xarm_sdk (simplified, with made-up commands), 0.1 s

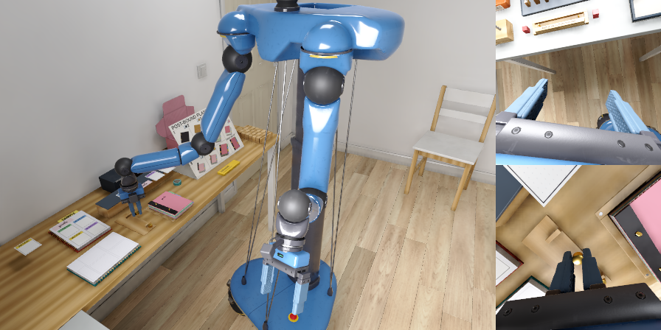R 543 -361 43, 0 0 -100, -99 15 0, 17. L 444 457 245, 39 25 -89, 10 -97 -23, 94. Base. Camera 793 841 919, -49 -70 -51, -81 59 -4
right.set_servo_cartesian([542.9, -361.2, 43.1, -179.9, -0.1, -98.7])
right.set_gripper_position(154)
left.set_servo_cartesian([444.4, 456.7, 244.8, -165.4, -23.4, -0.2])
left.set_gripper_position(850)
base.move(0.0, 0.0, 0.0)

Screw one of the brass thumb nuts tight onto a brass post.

right.set_servo_cartesian([518.3, -361.5, 53.7, -179.9, -0.1, -83.2])
right.set_gripper_position(0)
left.set_servo_cartesian([444.2, 456.8, 245.1, -165.4, -23.4, -0.2])
